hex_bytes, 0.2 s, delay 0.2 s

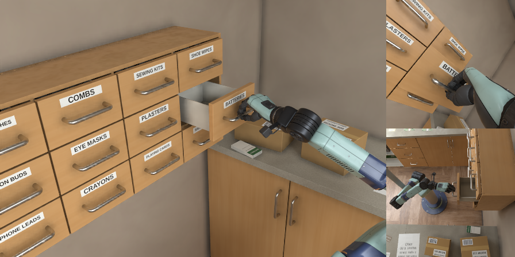R 137 528 1092, -45 65 61, -38 -76 53, 0, tips 14 44 124, 21 51 124, 4 50 125, -10 43 56, -22 42 51. Camera 1785, -2 46 89, 100 4 0

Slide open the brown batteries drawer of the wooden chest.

7FD7F77F6800800800FEE800800800800800800800800800800800800800800800
